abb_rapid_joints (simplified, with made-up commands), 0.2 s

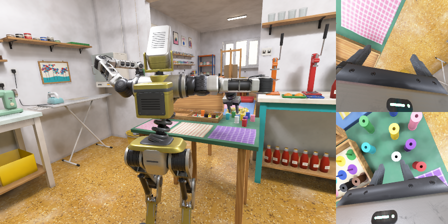R joints 68 85 -74 117 -117 74 65, 427 -420 92, 38 -20 -91, -48 -88 -1, 44. L joints -34 130 42 104 121 -83 38, 413 280 243, 0 0 -100, 0 100 0, 110. Torso joints 365. Base. Camera -854 -284 399, 94 26 -23, 26 -97 -5
T_ROB_R: MoveAbsJ [67.6,84.6,-73.8,117.2,-117.2,73.6,65.1], v10, fine, tool0;
T_ROB_R: g_MoveTo 43.6;
T_ROB_L: MoveAbsJ [-34.3,129.7,42.4,104.3,121.2,-83.1,37.8], v10, fine, tool0;
T_ROB_L: g_MoveTo 110.0;
Set_torso [364.6];
Set_base [0.0,0.0,0.0];

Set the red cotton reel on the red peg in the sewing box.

T_ROB_R: MoveAbsJ [65.7,92.5,-74.1,118.7,-115.4,69.3,63.2], v300, fine, tool0;
Set_base [-0.1,0.0,0.0];
